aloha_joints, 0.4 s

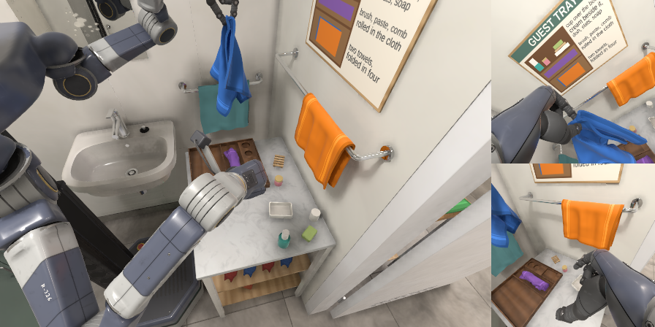R joints 60 64 -58 100 89 -76 30, 493 -162 399, -15 62 -77, 97 23 0, 55, tips 15 -1 125, 15 94 126, 6 44 74, -10 40 66, -21 39 59. L joints 23 110 -38 77 55 -113 38, 537 138 661, 20 1 -98, -98 0 -20, 0, tips 15 -37 124, 17 -56 125, 7 -45 63, -10 -43 56, -22 -42 51. Torso joints 699. Base. Camera 429 -530 850, 15 66 -74, 97 -23 -1
[0.401, 1.912, -0.660, 1.348, 0.952, -1.970, 0.664, 0.00, 0.015, -0.037, 0.124, 0.017, -0.056, 0.125, 0.007, -0.045, 0.063, -0.010, -0.043, 0.056, -0.022, -0.042, 0.051, 1.051, 1.123, -1.012, 1.750, 1.547, -1.324, 0.516, 0.57, 0.015, -0.001, 0.125, 0.015, 0.094, 0.126, 0.006, 0.044, 0.074, -0.010, 0.040, 0.066, -0.021, 0.039, 0.059, 0.699, 0.000, 0.000, 0.000]

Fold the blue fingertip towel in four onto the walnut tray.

[0.461, 1.899, -0.784, 1.428, 1.088, -1.912, 0.786, 0.00, 0.016, -0.048, 0.121, 0.018, -0.045, 0.121, 0.006, -0.045, 0.063, -0.010, -0.043, 0.056, -0.022, -0.042, 0.051, 1.032, 1.075, -1.024, 1.865, 1.408, -1.204, 0.839, 0.57, 0.015, -0.001, 0.125, 0.015, 0.094, 0.126, 0.006, 0.044, 0.074, -0.010, 0.040, 0.066, -0.022, 0.039, 0.059, 0.699, 0.000, 0.000, 0.000]
